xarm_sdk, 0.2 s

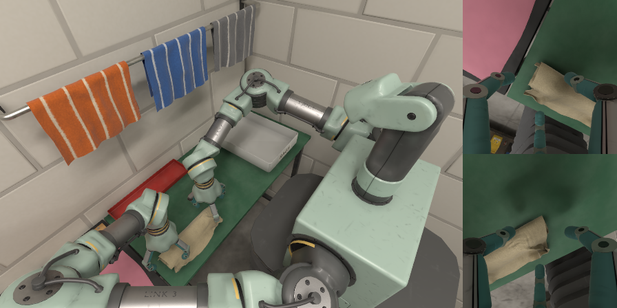R 415 50 877, -1 -7 -100, -87 -50 4, 85, tips 0 -51 147, 45 26 147, -43 25 147. L 412 255 877, 0 7 -100, 86 -50 -4, 87, tips 0 51 147, 45 -26 147, -45 -26 147. Base. Camera 49 362 1625, 45 -53 -72, -78 -62 -3
right.set_servo_cartesian([415.3, 49.6, 877.0, 177.6, -3.4, -60.1])
right.set_gripper_position(511)
right.move_thumb(0.0, -51.0, 146.6)
right.move_index(44.5, 25.7, 146.8)
right.move_middle(-43.0, 24.7, 146.9)
left.set_servo_cartesian([411.8, 255.2, 877.2, -177.9, -3.4, 59.8])
left.set_gripper_position(520)
left.move_thumb(0.0, 51.0, 146.8)
left.move_index(44.7, -25.9, 146.6)
left.move_middle(-44.9, -25.9, 146.7)
base.move(0.0, 0.0, 0.0)

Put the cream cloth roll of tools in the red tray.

right.set_servo_cartesian([419.7, 50.1, 869.2, 177.6, -3.4, -60.1])
right.set_gripper_position(467)
right.move_thumb(0.0, -47.0, 146.7)
right.move_index(40.5, 23.7, 146.8)
right.move_middle(-40.9, 23.5, 146.9)
left.set_servo_cartesian([415.2, 253.7, 869.2, -177.9, -3.4, 59.8])
left.set_gripper_position(386)
left.move_thumb(0.0, 44.6, 146.3)
left.move_index(36.1, -20.8, 146.1)
left.move_middle(-36.7, -21.3, 146.2)
